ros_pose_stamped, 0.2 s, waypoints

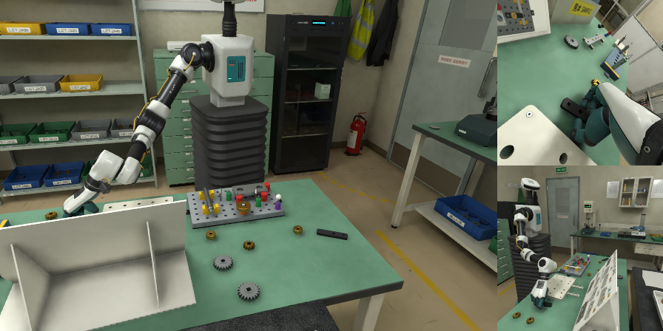R 415 -675 -4, 0 0 -100, 4 -100 0, 13, tips 17 26 106, 17 65 108, 6 44 74, -10 40 66, -21 39 60. Base. Camera 1346 -558 624, -80 40 -45, 43 90 3
pose: {position: {x: 0.4154, y: -0.6750, z: -0.0040}, orientation: {x: 1.000, y: 0.020, z: 0.000, w: 0.001}}
gripper: {position: 0.0130}
thumb: {thumb_x: 0.0171, thumb_y: 0.0262, thumb_z: 0.1063}
index: {index_x: 0.0175, index_y: 0.0649, index_z: 0.1077}
middle: {middle_x: 0.0060, middle_y: 0.0435, middle_z: 0.0740}
ring: {ring_x: -0.0097, ring_y: 0.0398, ring_z: 0.0661}
little: {little_x: -0.0212, little_y: 0.0388, little_z: 0.0599}
base: {forward: 0.0000, left: 0.0000, turn_left: 0.000}

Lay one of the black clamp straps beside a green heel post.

pose: {position: {x: 0.4155, y: -0.6742, z: -0.0050}, orientation: {x: 1.000, y: 0.020, z: 0.000, w: 0.000}}
gripper: {position: 0.0080}
thumb: {thumb_x: 0.0175, thumb_y: 0.0300, thumb_z: 0.1063}
index: {index_x: 0.0175, index_y: 0.0615, index_z: 0.1079}
middle: {middle_x: 0.0062, middle_y: 0.0434, middle_z: 0.0739}
ring: {ring_x: -0.0097, ring_y: 0.0399, ring_z: 0.0662}
little: {little_x: -0.0210, little_y: 0.0388, little_z: 0.0600}
base: {forward: 0.0000, left: -0.0001, turn_left: 0.000}
